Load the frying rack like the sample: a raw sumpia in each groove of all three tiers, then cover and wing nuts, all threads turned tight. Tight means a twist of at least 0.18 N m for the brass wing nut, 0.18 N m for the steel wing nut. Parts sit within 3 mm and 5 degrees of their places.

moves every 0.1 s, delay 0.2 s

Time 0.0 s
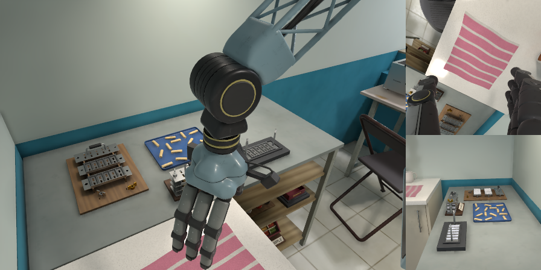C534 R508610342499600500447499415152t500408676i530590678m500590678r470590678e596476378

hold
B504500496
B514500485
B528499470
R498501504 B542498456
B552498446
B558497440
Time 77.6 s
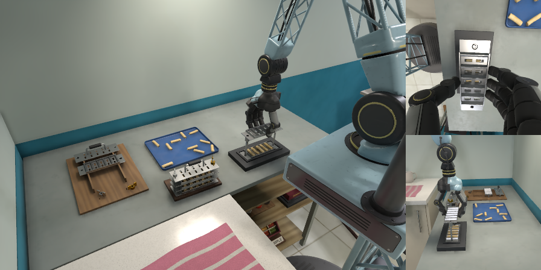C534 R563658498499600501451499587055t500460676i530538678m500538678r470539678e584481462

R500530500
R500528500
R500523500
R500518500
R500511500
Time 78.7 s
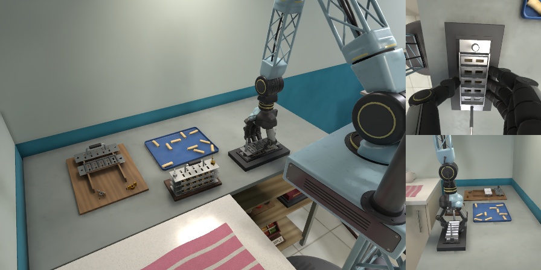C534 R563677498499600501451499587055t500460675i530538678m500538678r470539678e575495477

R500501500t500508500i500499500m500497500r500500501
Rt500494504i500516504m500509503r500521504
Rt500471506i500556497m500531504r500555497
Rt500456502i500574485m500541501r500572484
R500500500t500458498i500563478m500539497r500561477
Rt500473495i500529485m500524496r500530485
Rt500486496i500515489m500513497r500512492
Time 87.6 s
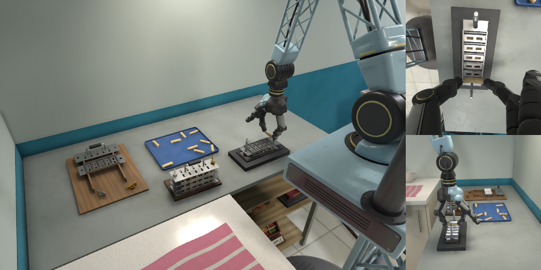C534 R574667504500600500450500586045t500464676i530615665m500533678r470618662e587488474

R500511500
R500506500
R500502500
hold
hold
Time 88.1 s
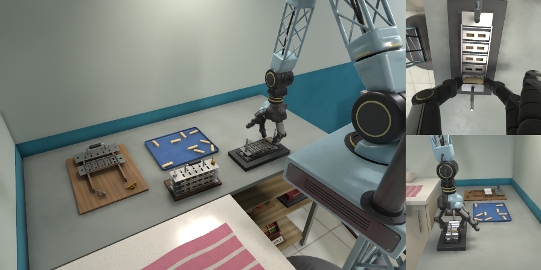C534 R574673505500600500450500586045t500464676i530615665m500533678r470618662e585492478

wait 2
Rt500501500i500503498m500499500
Rt500499500i500501500m500501500
hold
Rt500499500m500501500
Rt500499500m500501500
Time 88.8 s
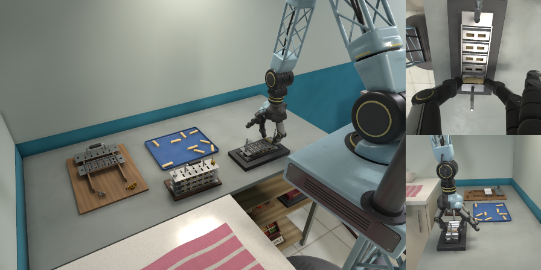C534 R574673505500600500450500586047t500463676i530615665m500534679r470618662e585492478

Rt500498500m500502500
Rt500495500m500505500
Rt500495500i500505496m500505500r500503497
Ri500507494r500505496
Rt500498500i500506495r500505496
R499497500i500505495
R498491500i500505496r500501499
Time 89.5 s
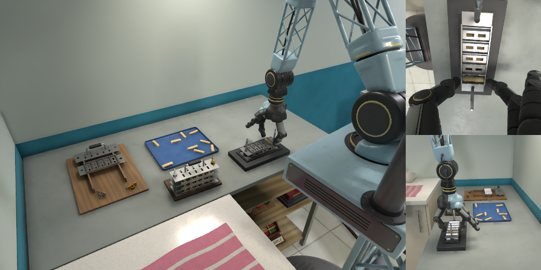C534 R574673505500600500450500586057t500459676i530619662m500539679r470622659e585492478

R494487500500497500500i500505496r500501499
R486486500500493500500
R476490500500488500500
R465496501500482500500i500502498
R456502501499478500500
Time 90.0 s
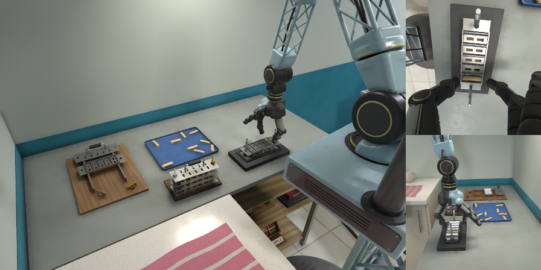C534 R570667505500600500444500583057t500459676i530623658m500539679r470624657e584488473

R451506502499475500500
R449507502500474500500
R447507501500473500500
R447507501500473501500
R448507501500474501500
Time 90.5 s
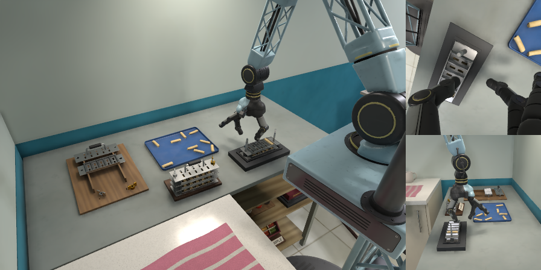C534 R545669505501600500414501551057t500459676i530625657m500540679r470624657e572494474

R449507502500474501500
R448507501500474501500
R448507501500474501500
R450507502500474500500
R454507502500476500500
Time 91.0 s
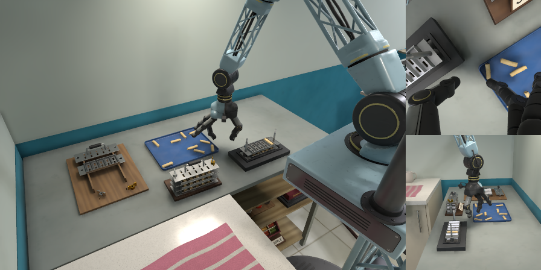C534 R516673506500600500400500503058t500459676i530625657m500540679r470624657e562503477

R458506501500479501500
R465505500500483501500
R471505500500486501500
R477506501500488501500
R483507501500491501500
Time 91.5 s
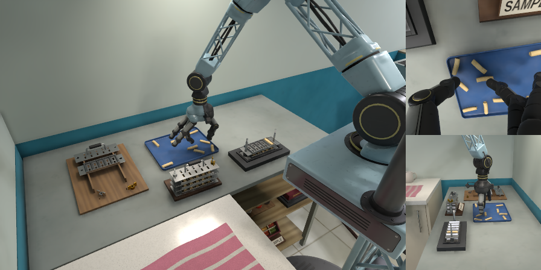C534 R494676506501600500407501464058t500459676i530625657m500540679r470624657e554513481

R489507500500495501500
R495506500500497501500
R499505500
R500502500501500500500
R500500500
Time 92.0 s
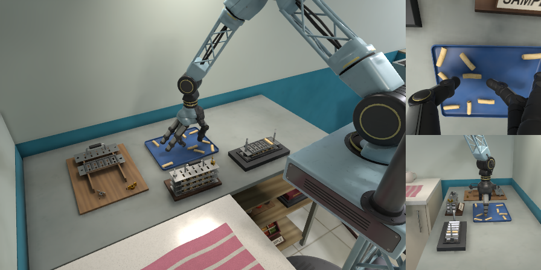C534 R487679506500600499412500452058t500459676i530625657m500540679r470624657e552518483

hold
hold
hold
hold
R501504501500499500500
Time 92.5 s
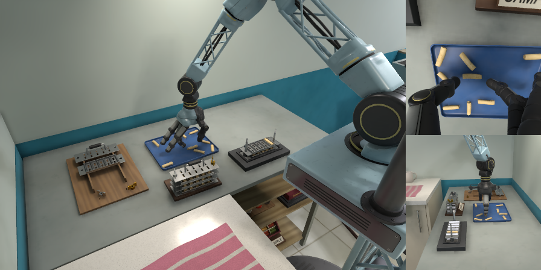C534 R487680507500600500412500453058t500459676i530625657m500540679r470624657e551518483

R502508502
R502511502499499500500
R501511501
R501509501
R500505501
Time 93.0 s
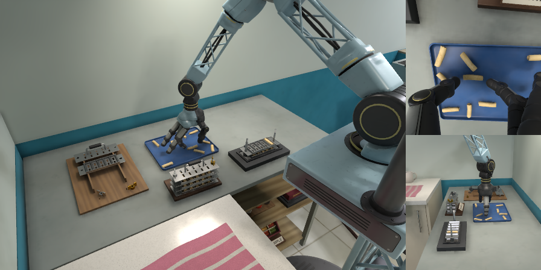C534 R488684507500600499413500451058t500459676i530625657m500540679r470624657e550521485

R500502500
hold
Rm500500499
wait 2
Rt500503500m500496500
Rt500505500
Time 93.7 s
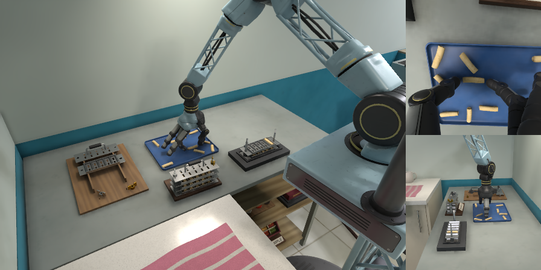C534 R488685507500600499413500452057t500459676i530625657m500539678r470624657e550522485

Rm500496500
Rt500505500m500496500
Rt500505500m500496500
Rm500496500
Rt500501500i500498502m500499500r500498501
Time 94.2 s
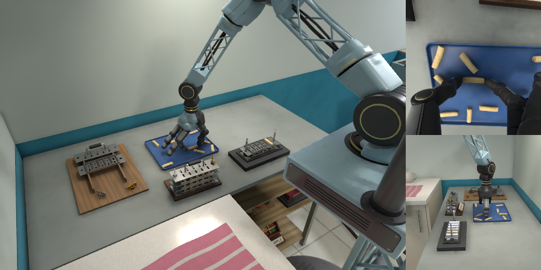C534 R488685507500600499413500452047t500464676i530625657m500535678r470624657e550522485

Ri500496503r500497503
R500497500i500496504r500496504
R500491500i500497503m500497500r500496503
R503483500500501500500i500497502r500498501
R508475500500504500500t500501500i500499500r500499500
R517474499500509500500r500499501
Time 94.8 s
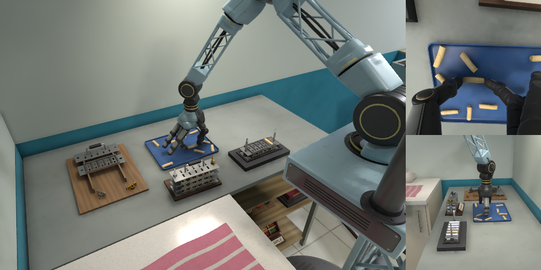C534 R488682507500600500412500452047t500464676i530620661m500534678r470619661e551519484

R527478498500515500500
R537485497500521500500
R545491497500525500500t500502499
R550495497500527499500
R552497497500528499500
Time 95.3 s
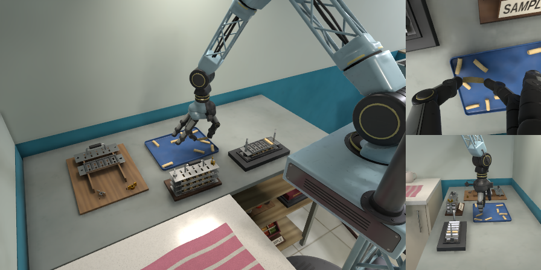C534 R504672506499600500402499481046t500464676i530615665m500534678r470618662e560505478

R551497496500528499500t500502500
R551496496500528500500
R552496496500528500500
R552496497500528499500
R550496497500528499500
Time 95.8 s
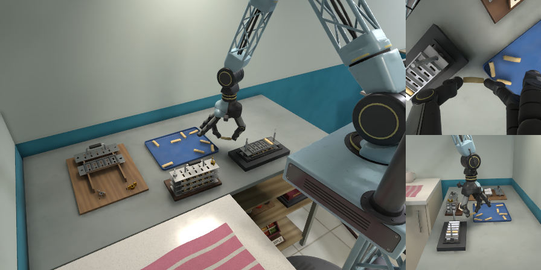C534 R532670504499600500406499533046t500465676i530615665m500534678r470618662e569496474

R549497496499527499500
R547497496499525499500
R542498497500522499500
R535499497500519499500
R529502498500516499500
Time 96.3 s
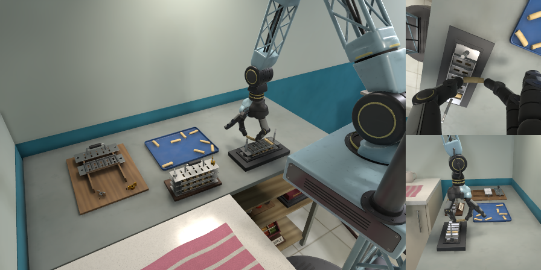C534 R557668503500600500432500574045t500465676i530615665m500534678r470618662e578490472

R522504499500512500500
R516507499500509500500
R510508499500505500500
R505508499500502499500
R502506500
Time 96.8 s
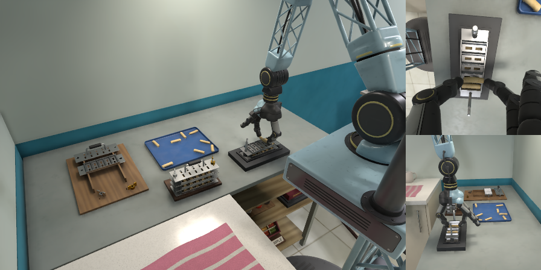C534 R568671502500600500449500586045t500465676i530615665m500534678r470618662e583491476

R500503500500500500500t500501500m500497499
hold
hold
hold
Rm500498500
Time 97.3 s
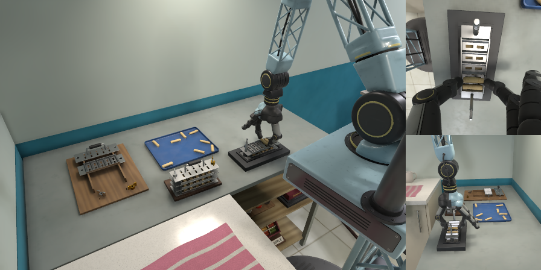C534 R569673502500600500450500587045t500465676i530615665m500533678r470618662e582492477

hold
hold
hold
R500500499
hold
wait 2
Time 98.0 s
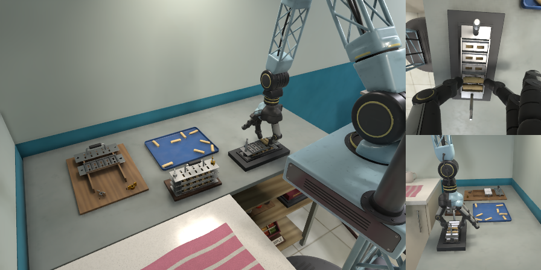C534 R569673502500600500450500587045t500465676i530615665m500533678r470618662e582492477

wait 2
Rt500501500i500503498m500499500
Rt500499500i500501500m500500501
Rm500501500
hold
Rt500498500m500501499
R501500499m500502500
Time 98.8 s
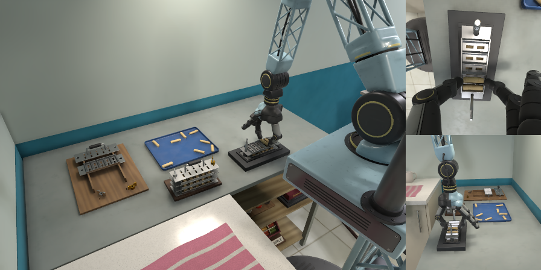C534 R569673502500600500450500587047t500464676i530615665m500534679r470618662e582492477

Rt500495500m500505500
Rt500495500i500505496r500503497
Ri500507494r500505496
Rt500498500i500506495r500505496
R500496500i500505495r500504497
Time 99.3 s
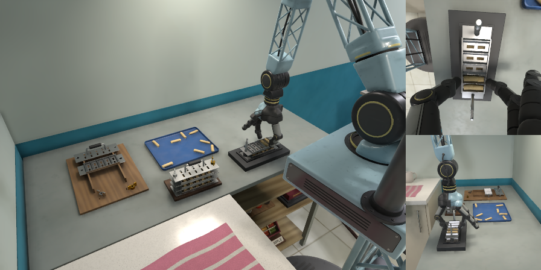C534 R569673501500600500450500587055t500460676i530617664m500539678r470619661e582492477

R500490500i500505496
R500480500i500505496
R500470500
R497462501500501500500i500504496
R493459501500503500500
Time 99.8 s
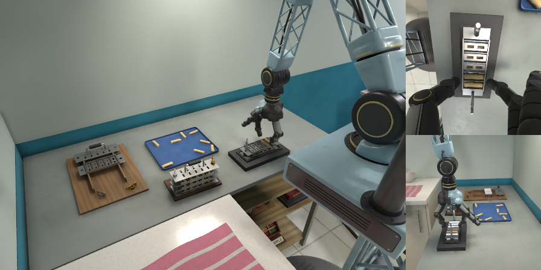C534 R569665501500600500450500586057t500459676i530623659m500539678r470625657e585486470

R486464503500506500500
R479475504500510500500
R471489506500514500500
R462501508500518500500
R455510508500522499500
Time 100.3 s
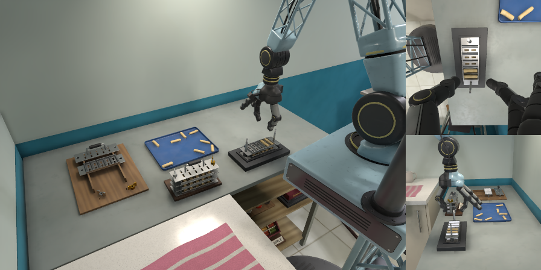C534 R562649503500600500460499592057t500459676i530625657m500539678r470624657e586478456

R451515509500524500500
R448516509500525500500
R448516510501525500500
R448516510501525500500
R448516509501525501500
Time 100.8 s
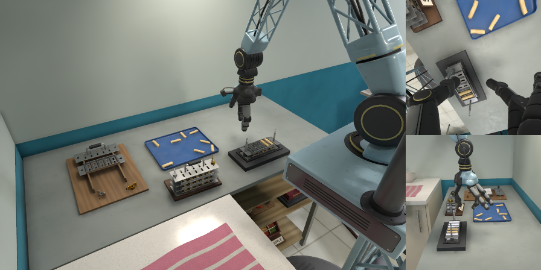C534 R537655507501600499503501600057t500459676i530625657m500539678r470624657e564488457

R449516509501525501500
R448516510501525501500
R448516510501525500500
R448517510501525500500
R449516509501525501500
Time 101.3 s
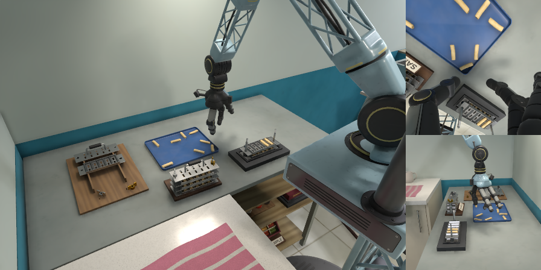C534 R509664512500600499548500588057t500459676i530625657m500539678r470624657e541503455

R450516509501525501500
R453514509502523501500
R458513508502520501500
R464512506501517501500
R471511505500514501500
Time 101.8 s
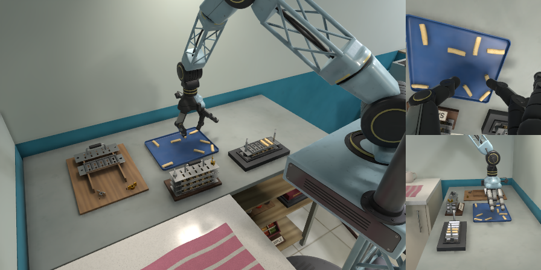C534 R482672517501600500582500557057t500459676i530625657m500539678r470624657e523521450

R477510505501511501500
R483509503501509501500
R489508502500506501500
R495508502
R499505501500501500500
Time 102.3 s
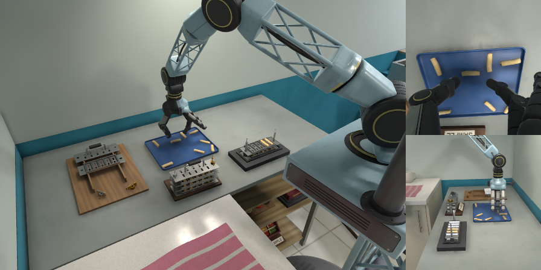C534 R469678519500600500593500537057t500459676i530625657m500539678r470624657e516532449

R500502500
hold
hold
hold
hold
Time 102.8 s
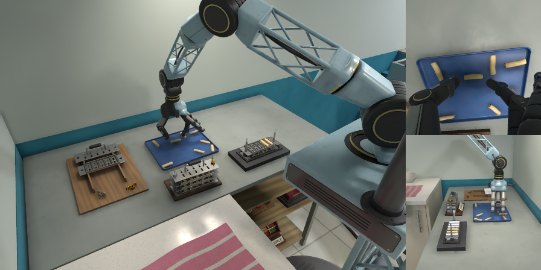C534 R468680520500600500593500536057t500459676i530625657m500539678r470624657e516533449

R500504499
R499509499
R499512500
R500511500
R500508500
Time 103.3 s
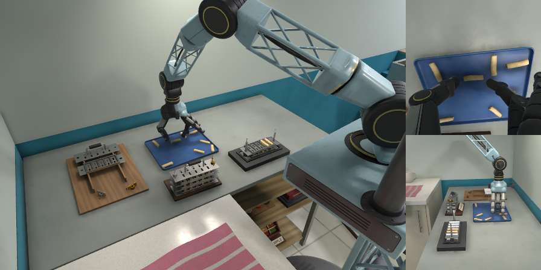C534 R467683519500600500593500536057t500459676i530625657m500539678r470624657e515535450

R500505500
hold
hold
R500500499
hold
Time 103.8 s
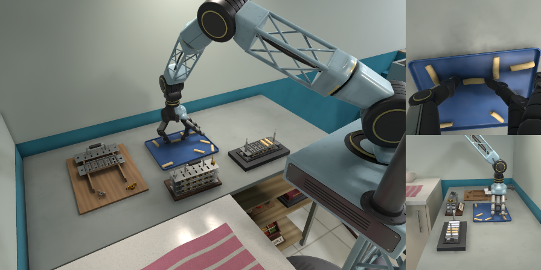C534 R467686520500600500593500536057t500459676i530625657m500539678r470624657e514537451

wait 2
Rt500502500m500498500
Rt500505500m500495500
Rm500495500
Rt500505500m500495500
Rt500505500m500495500
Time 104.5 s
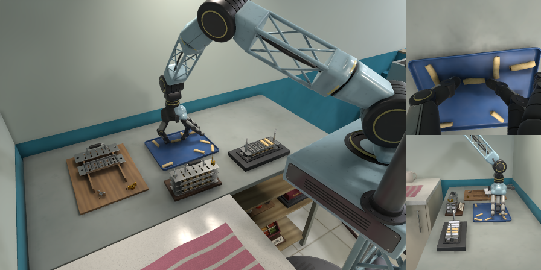C534 R467686519500600500593500536050t500462676i530625657m500536678r470624657e514537450

Rt500502500i500498502m500498500r500499501
Ri500496503m500498499r500498502
R501495500i500495504
R501487500500499500500i500496503r500498502
R502477500i500498502
R505470499500497500500
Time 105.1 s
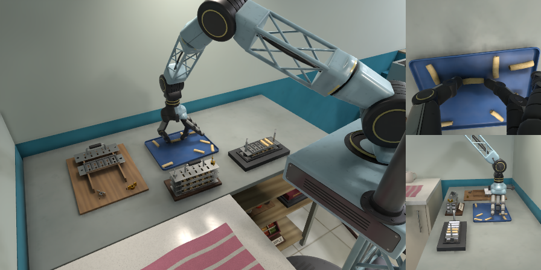C534 R468683519500600500593500536047t500464676i530620660m500534678r470623659e515535450

R513466497500494500500i500499501
R522467496500490500500t500502499m500498500
R532473494500485500500
R540480491500481499500
R546484489499478499500t500501500m500497500
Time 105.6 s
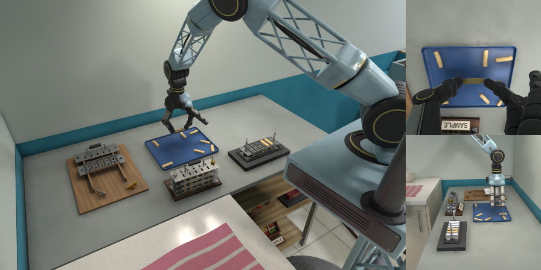C534 R477667518499600501586500550046t500464676i530619662m500534678r470622660e524519448

R549486489499477499500
R551488490499477499500
R550488489499476499500
R550488489499476500500
R550488489499477500500
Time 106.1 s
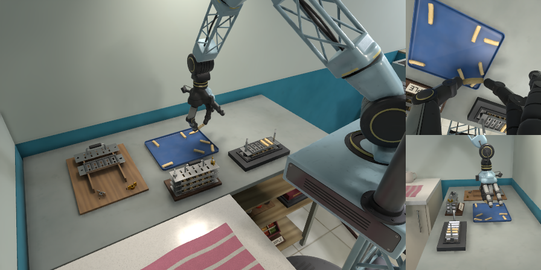C534 R505659511499600501553500585046t500464676i530619662m500533678r470622660e541501450

R551488489499477499500
R550487489499476499500
R550487489499476499500
R550488489499477499500
R550488488499477499500
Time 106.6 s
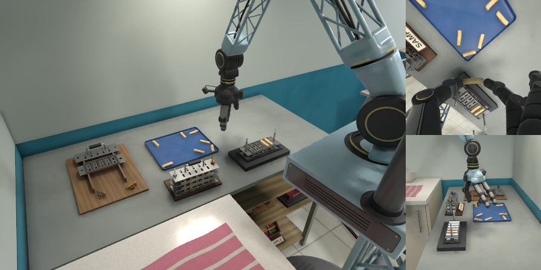C534 R529653506499600501516500599046t500464676i530619662m500533678r470622660e562486453

R549489489500477500500
R546492490499478500500
R540497491499481499500
R532507493499485499500
R525516495500488499500
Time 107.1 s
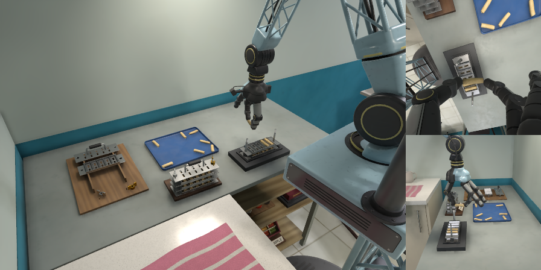C534 R554649500499600500475499597046t500464676i530619662m500533678r470622660e581478453

R517527496499492499500
R510535498500495500500
R505536499500498500500t500502500
R502531499
R501524500
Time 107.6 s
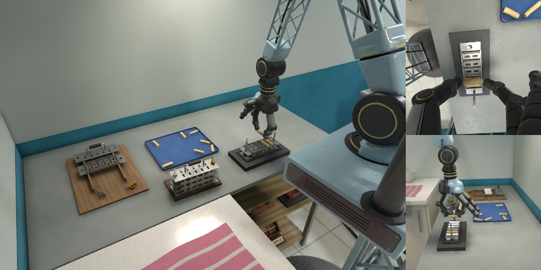C534 R563663498500600500461500592046t500464676i530619662m500533678r470622660e580485466

R500519500
R500513500
R500508500
R500503500
hold
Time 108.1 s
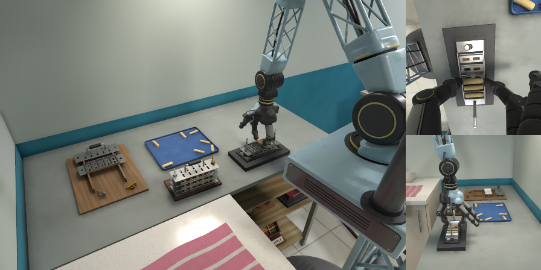C534 R563673498500600500462500592045t500464676i530619662m500533678r470622660e576492473

hold
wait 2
R500500499
R500500498
hold
hold
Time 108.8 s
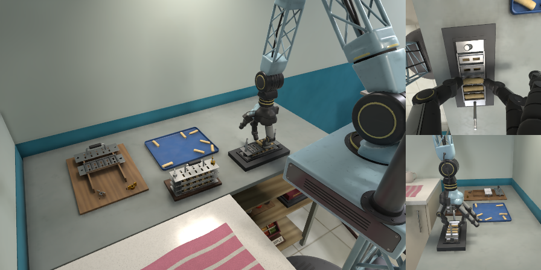C534 R563673498500600500462500592045t500464676i530619662m500533678r470622660e576492473

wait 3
Rt500501500m500499500
Rt500499500m500499500
Rm500501500
Rt500499500m500501500
Rt500499500m500502500
Rt500498500m500502500
Rt500495500m500505500
Rt500495500i500503498r500501499
Ri500505496r500502498
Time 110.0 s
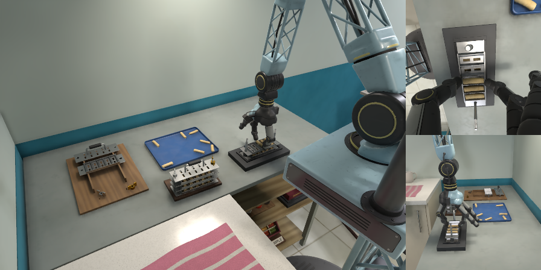C534 R563673498500600500462500592053t500461676i530619662m500537678r470622660e576492473

hold
Ri500503497r500502498
hold
R500497502r500501499
R499493504
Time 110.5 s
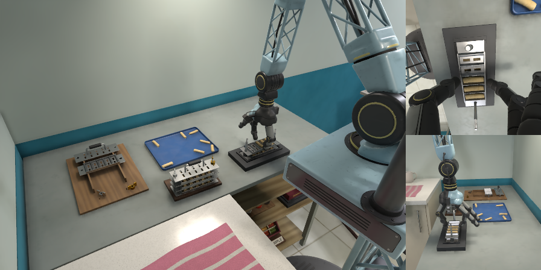C534 R563673498500600500462500592057t500459676i530624657m500539678r470624658e576492473

R495492512
R490494523
R485497530500499500500
R482499530500497500500
R475501523500494500500
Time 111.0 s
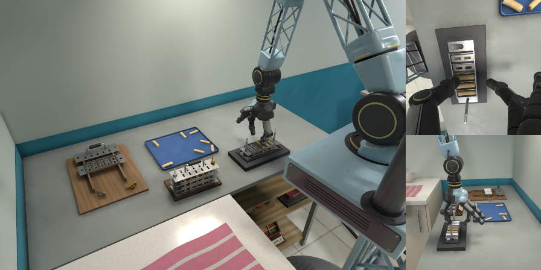C534 R559670507500600500461500592057t500458676i530624657m500539678r470624657e576492473

R466503514500490500500
R457505504500485500500
R450506495501481500500
R447506488501478500500
R445506486500477500500
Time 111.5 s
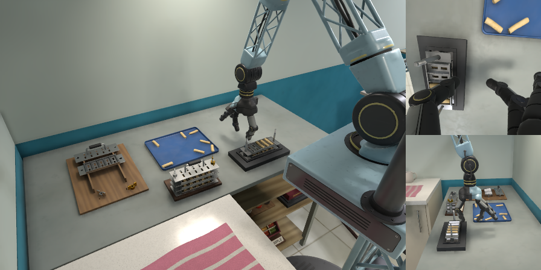C534 R539672512500600500442500581057t500458676i530625657m500539678r470624657e567497474

R446507486500478500500
R447507487500479501500
R452506487500480501500
R457505489500482501500
R465505490500485500500
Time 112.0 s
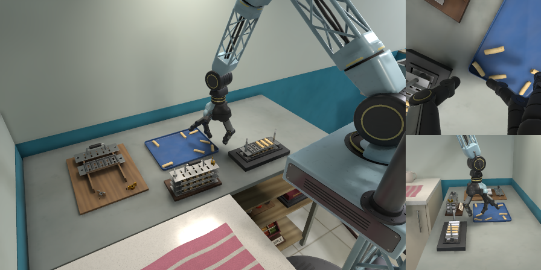C534 R511675505501600500414501551057t500458676i530625657m500539678r470624657e553504471

R470505492500488500500
R476506494500490501500
R483507496500493501500
R489506498500496501500
R494506498500498501500
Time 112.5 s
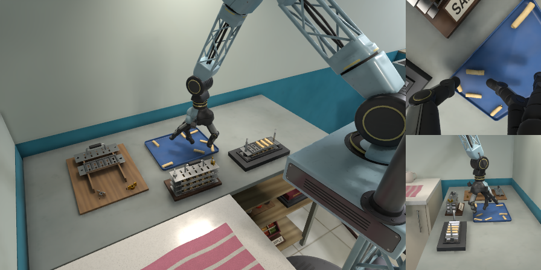C534 R496678501501600500405501531057t500458676i530625657m500539678r470624657e546510470

R498504499
R500502500
R500500500500500500500
hold
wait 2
R500499500501500502500
